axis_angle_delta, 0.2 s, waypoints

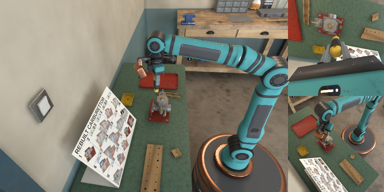R 614 122 288, 0 0 -100, -64 77 0, 31. Camera 338 846 871, 33 -67 -66, -91 -41 -4

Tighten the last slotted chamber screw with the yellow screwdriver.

position: 0.0 0.0 -0.2; rotation: 0.25 0.39 0.89 0.3; gripper: 2.2
